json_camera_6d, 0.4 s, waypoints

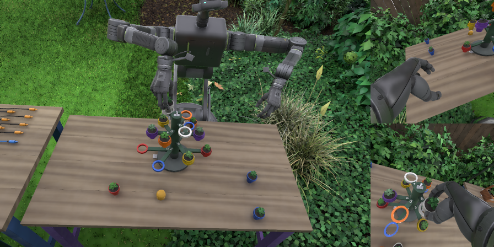R -71 -88 982, 12 71 69, -33 69 -65, 41, tips 15 18 124, 24 74 125, 7 74 125, -10 43 56, -22 42 50. L 378 -67 1195, -49 59 65, -1 -75 67, 61, tips 15 -9 125, 24 -84 126, 6 -84 126, -10 -40 66, -21 -39 60. Base. Camera 998, 7 -67 -74
{"right": {"position": [-0.071, -0.088, 0.982], "rotation": [0.936, 0.150, -0.319, -0.331, 0.687, -0.646], "gripper": 0.041, "thumb": [0.015, 0.018, 0.124], "index": [0.024, 0.074, 0.125], "middle": [0.007, 0.074, 0.125], "ring": [-0.010, 0.043, 0.056], "little": [-0.022, 0.042, 0.050]}, "left": {"position": [0.378, -0.067, 1.195], "rotation": [-0.873, -0.318, -0.369, -0.011, -0.745, 0.667], "gripper": 0.061, "thumb": [0.015, -0.009, 0.125], "index": [0.024, -0.084, 0.126], "middle": [0.006, -0.084, 0.126], "ring": [-0.010, -0.040, 0.066], "little": [-0.021, -0.039, 0.060]}, "base": [0.000, 0.000, 0.000]}

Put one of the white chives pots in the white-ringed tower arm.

{"right": {"position": [-0.072, -0.072, 1.000], "rotation": [0.936, 0.152, -0.319, -0.332, 0.689, -0.645], "gripper": 0.026, "thumb": [0.016, 0.030, 0.122], "index": [0.024, 0.067, 0.124], "middle": [0.006, 0.068, 0.123], "ring": [-0.010, 0.043, 0.056], "little": [-0.021, 0.041, 0.051]}, "left": {"position": [0.378, -0.067, 1.195], "rotation": [-0.874, -0.317, -0.369, -0.011, -0.745, 0.667], "gripper": 0.061, "thumb": [0.015, -0.008, 0.125], "index": [0.024, -0.085, 0.126], "middle": [0.006, -0.085, 0.126], "ring": [-0.010, -0.040, 0.066], "little": [-0.021, -0.039, 0.060]}, "base": [0.000, 0.000, 0.000]}
